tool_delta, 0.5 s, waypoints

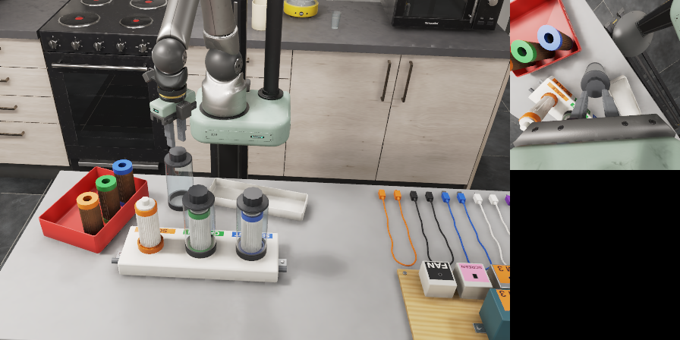R -180 701 1081, 0 100 0, 61 0 79, 26. Base. Camera 911, 1 59 81, 100 -2 0

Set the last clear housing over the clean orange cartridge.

R500500503500500482500 B500500500
